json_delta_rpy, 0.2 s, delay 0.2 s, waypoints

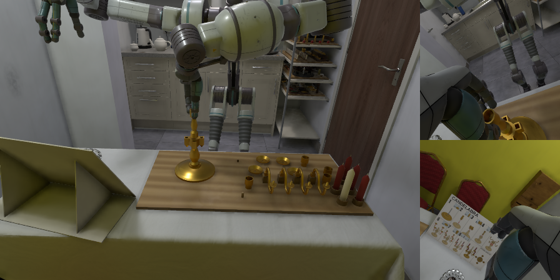R 604 -509 487, 0 0 -100, 100 0 0, 119, tips 21 -14 152, 30 130 154, 6 130 155. L 621 -85 258, 1 2 -100, 94 33 2, 31, tips 21 -32 153, 34 -84 155, 9 -83 155. Base. Camera 1419 96 565, -88 -14 -46, -16 99 1

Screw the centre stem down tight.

{"right": {"position": {"x": -0.5, "y": 0.0, "z": 1.3}, "rotation": {"roll": -0.1, "pitch": -0.1, "yaw": -0.1}}, "left": {"position": {"x": 0.7, "y": 2.0, "z": 1.7}, "rotation": {"roll": -1.4, "pitch": 0.0, "yaw": 50.5}, "grip": 0.25, "thumb": {"thumb_x": -0.2, "thumb_y": -0.5, "thumb_z": 0.0}, "index": {"index_x": -0.2, "index_y": -0.5, "index_z": 0.0}}, "base": {"forward": -0.1, "left": -0.1, "turn_left": 0.0}}
